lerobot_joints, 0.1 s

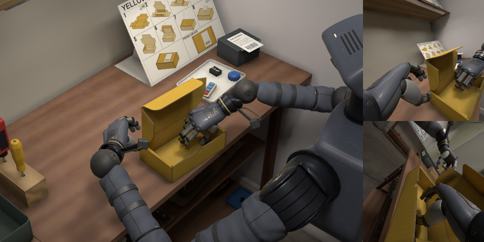R joints 36 35 -47 101 66 -46 -40, 553 -56 40, 37 20 -91, 22 93 30, 48, tips 24 11 125, 24 74 125, 6 74 125, -10 40 66, -21 39 60. L joints 33 28 -17 88 86 -58 -18, 613 120 141, 5 -68 -73, -75 46 -48, 41, tips 15 -19 125, 23 -75 125, 6 -75 125, -10 -40 66, -21 -39 59. Torso joints 664. Base. Camera -268 970 1227, 49 -58 -64, -76 -65 1
{"right_j1.pos": 35.9, "right_j2.pos": 35.5, "right_j3.pos": -47.1, "right_j4.pos": 101.2, "right_j5.pos": 66.3, "right_j6.pos": -45.7, "right_j7.pos": -40.3, "right_grip.pos": 50, "right_thumb_x.pos": 24.3, "right_thumb_y.pos": 11.1, "right_thumb_z.pos": 125.3, "right_index_x.pos": 23.5, "right_index_y.pos": 74.2, "right_index_z.pos": 125.2, "right_middle_x.pos": 5.9, "right_middle_y.pos": 74.1, "right_middle_z.pos": 124.7, "right_ring_x.pos": -9.7, "right_ring_y.pos": 40.0, "right_ring_z.pos": 65.9, "right_little_x.pos": -21.1, "right_little_y.pos": 39.3, "right_little_z.pos": 59.6, "left_j1.pos": 32.9, "left_j2.pos": 28.0, "left_j3.pos": -17.4, "left_j4.pos": 87.7, "left_j5.pos": 86.5, "left_j6.pos": -57.8, "left_j7.pos": -18.4, "left_grip.pos": 42, "left_thumb_x.pos": 15.1, "left_thumb_y.pos": -19.1, "left_thumb_z.pos": 124.5, "left_index_x.pos": 23.4, "left_index_y.pos": -74.6, "left_index_z.pos": 125.4, "left_middle_x.pos": 6.3, "left_middle_y.pos": -74.6, "left_middle_z.pos": 125.2, "left_ring_x.pos": -10.0, "left_ring_y.pos": -40.2, "left_ring_z.pos": 65.9, "left_little_x.pos": -21.5, "left_little_y.pos": -39.4, "left_little_z.pos": 59.4, "t1.pos": 664.0, "forward.pos": 0.0, "left.pos": 0.0, "turn_left.pos": 0.0}

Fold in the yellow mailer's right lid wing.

{"right_j1.pos": 35.4, "right_j2.pos": 38.3, "right_j3.pos": -44.5, "right_j4.pos": 108.2, "right_j5.pos": 63.1, "right_j6.pos": -48.6, "right_j7.pos": -30.5, "right_grip.pos": 46, "right_thumb_x.pos": 18.3, "right_thumb_y.pos": 15.9, "right_thumb_z.pos": 124.7, "right_index_x.pos": 23.8, "right_index_y.pos": 74.2, "right_index_z.pos": 125.3, "right_middle_x.pos": 5.8, "right_middle_y.pos": 73.6, "right_middle_z.pos": 124.8, "right_ring_x.pos": -9.8, "right_ring_y.pos": 40.0, "right_ring_z.pos": 65.8, "right_little_x.pos": -21.6, "right_little_y.pos": 39.4, "right_little_z.pos": 59.5, "left_j1.pos": 30.5, "left_j2.pos": 29.0, "left_j3.pos": -17.6, "left_j4.pos": 92.0, "left_j5.pos": 85.5, "left_j6.pos": -56.7, "left_j7.pos": -25.1, "left_grip.pos": 42, "left_thumb_x.pos": 15.3, "left_thumb_y.pos": -19.0, "left_thumb_z.pos": 124.5, "left_index_x.pos": 23.4, "left_index_y.pos": -74.4, "left_index_z.pos": 125.4, "left_middle_x.pos": 6.3, "left_middle_y.pos": -74.0, "left_middle_z.pos": 125.4, "left_ring_x.pos": -10.1, "left_ring_y.pos": -40.3, "left_ring_z.pos": 65.6, "left_little_x.pos": -21.3, "left_little_y.pos": -39.4, "left_little_z.pos": 59.5, "t1.pos": 664.5, "forward.pos": 0.0, "left.pos": 0.0, "turn_left.pos": 0.0}
